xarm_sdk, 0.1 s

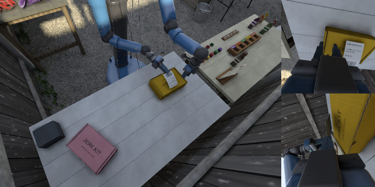R 573 38 136, 93 28 -23, -24 -1 -97, 0. L 662 143 132, -2 0 -100, 1 -100 0, 32. Base. Camera 904 -467 893, -33 29 -90, 53 85 8
right.set_servo_cartesian([573.0, 37.8, 135.6, -103.4, 3.5, -74.3])
right.set_gripper_position(2)
left.set_servo_cartesian([661.6, 143.0, 131.8, 180.0, 1.0, 0.5])
left.set_gripper_position(290)
base.move(0.0, 0.0, 0.0)

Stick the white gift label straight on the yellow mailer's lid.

right.set_servo_cartesian([565.5, 39.5, 116.7, -103.5, 3.6, -74.2])
right.set_gripper_position(3)
left.set_servo_cartesian([660.8, 118.5, 127.9, 180.0, 1.0, 0.5])
base.move(0.0, 0.1, 0.0)
